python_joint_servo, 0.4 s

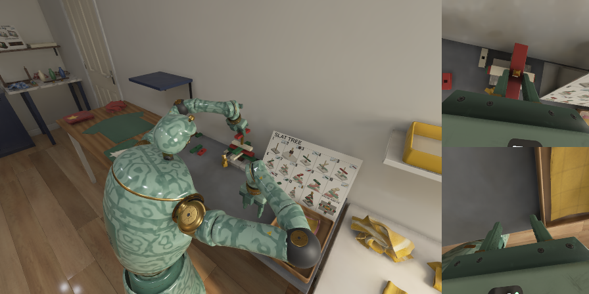R joints 140 65 -105 139 -107 108 -155, 393 -247 102, 0 0 -100, 21 -98 0, 59. L joints 136 25 -96 90 119 -107 110, 651 118 223, 49 10 -86, 20 -98 0, 27. Torso joints 139. Base. Camera -44 -625 789, 50 67 -55, 80 -60 -1
right.servo_j([2.437, 1.139, -1.834, 2.429, -1.863, 1.883, -2.698])
right.gripper.move(0.059)
left.servo_j([2.381, 0.428, -1.680, 1.571, 2.076, -1.863, 1.923])
left.gripper.move(0.027)
torso.move(0.139)
base.move(0.000, 0.000, 0.000)

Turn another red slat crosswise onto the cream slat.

left.servo_j([2.335, 0.442, -1.696, 1.621, 2.012, -1.821, 1.946])
left.gripper.move(0.023)
